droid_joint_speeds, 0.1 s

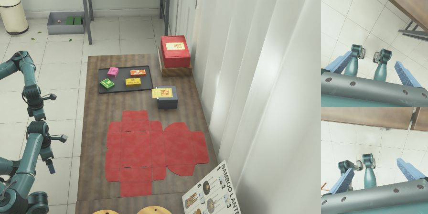R joints 109 65 -91 128 -74 98 -116, 337 -242 147, 0 0 -100, 0 -100 0, 110. L joints 99 17 -83 109 -79 96 -87, 351 0 135, 0 0 -100, 0 -100 0, 110. Torso joints 244. Base. Camera 383 -1203 1341, 32 63 -71, 91 -42 3

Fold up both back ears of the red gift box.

[0.00, 0.00, 0.00, 0.00, 0.00, 0.00, 0.00, 0.00, 0.00, 0.00, 0.00, 0.00, 0.00, 0.00, 0.00, 0.00, 0.000, 0.172, 0.033, -0.24]
